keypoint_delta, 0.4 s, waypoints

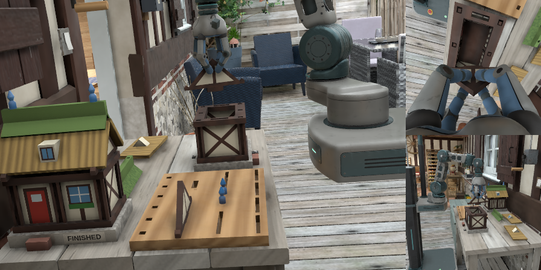R 14 174 1451, -1 100 0, -83 -1 56, 17, tips 0 -17 156, 18 0 156, 0 18 156, -18 0 156. Base. Camera 460, -2 25 97, 100 10 0

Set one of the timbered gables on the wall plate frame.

R515537552485501506516501497t500513493i481500489m500480489r520500489 B500500500
